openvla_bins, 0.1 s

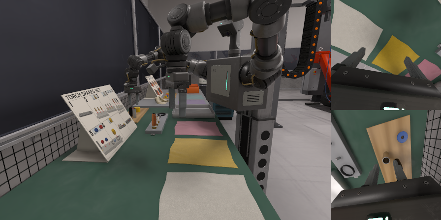R -222 -48 1259, 3 97 22, -99 1 11, 40. L 38 -4 599, 3 97 23, -22 -22 95, 110. Base. Camera 349, -3 -97 -23

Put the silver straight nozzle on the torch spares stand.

128 130 128 128 128 128 92 128 128 128 128 128 128 255 128 128 128
